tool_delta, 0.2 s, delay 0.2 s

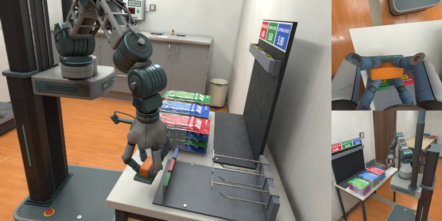R -23 409 573, 4 99 14, 89 -10 45, 41, tips 0 -30 157, 30 0 157, 0 30 157, -30 0 157. Base. Camera 489, 3 38 92, 100 -7 0

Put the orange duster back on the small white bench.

R487476544503501485485t500517493i472498485m499471485r529498485 B500500500
